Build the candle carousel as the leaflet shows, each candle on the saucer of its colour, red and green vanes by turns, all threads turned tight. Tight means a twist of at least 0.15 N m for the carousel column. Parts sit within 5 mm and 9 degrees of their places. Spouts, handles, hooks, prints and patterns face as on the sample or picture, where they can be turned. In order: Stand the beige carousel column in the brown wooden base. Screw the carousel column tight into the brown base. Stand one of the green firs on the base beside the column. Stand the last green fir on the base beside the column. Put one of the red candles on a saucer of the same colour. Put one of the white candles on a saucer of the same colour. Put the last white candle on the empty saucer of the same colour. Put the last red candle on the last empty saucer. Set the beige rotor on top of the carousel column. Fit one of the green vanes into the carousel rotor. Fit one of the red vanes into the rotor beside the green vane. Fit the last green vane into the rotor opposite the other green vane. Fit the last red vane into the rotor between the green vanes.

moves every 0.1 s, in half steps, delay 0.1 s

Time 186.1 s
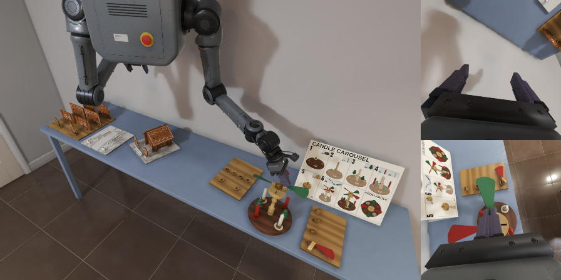C536 R588683422547584474451500413003e508619507 L393631601507583556401500513094e367620492

R500526500e496502492
R500532502e496502492
R498536504e500502494
R496502502e500500502
R496500504
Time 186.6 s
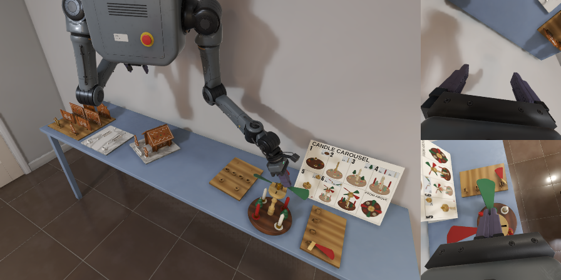C536 R588683422547584474451501413003e507619507 L393631601507583556401500513094e367620492

hold
hold
hold
hold
hold
